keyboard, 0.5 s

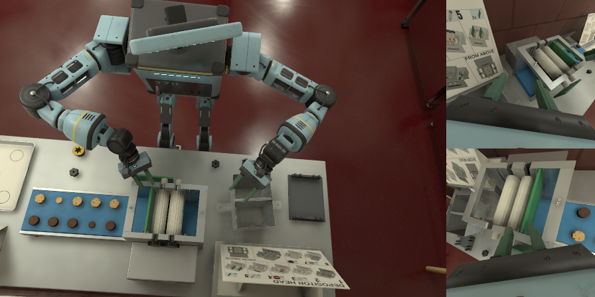R -200 1227 387, 38 79 -48, -89 17 -42, 32. L 145 1177 342, -57 57 -58, -71 0 70, 58. Base. Camera 1506, 7 91 40, 100 -7 0

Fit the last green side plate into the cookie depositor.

R> a22 f12 w61 q29 l9
